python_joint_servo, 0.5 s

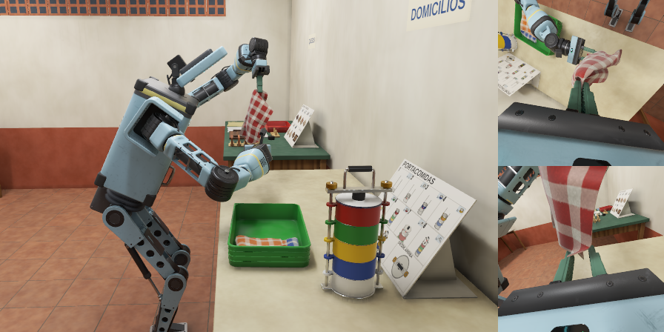R joints 79 40 -64 111 132 -34 -66, 442 22 213, -6 100 -6, 100 6 -1, 27. L joints 144 25 -75 80 123 -98 -107, 472 60 463, -1 -38 -93, -10 92 -38, 3. Torso joints 412. Base. Camera 269 -1713 580, 8 96 -25, 100 -9 0
right.servo_j([1.375, 0.690, -1.118, 1.930, 2.307, -0.585, -1.160])
right.gripper.move(0.027)
left.servo_j([2.514, 0.433, -1.317, 1.397, 2.150, -1.717, -1.863])
left.gripper.move(0.003)
torso.move(0.412)
base.move(0.000, 0.000, 0.000)

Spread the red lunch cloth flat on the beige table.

right.servo_j([1.386, 0.663, -1.135, 1.923, 2.283, -0.564, -1.141])
left.gripper.move(0.006)
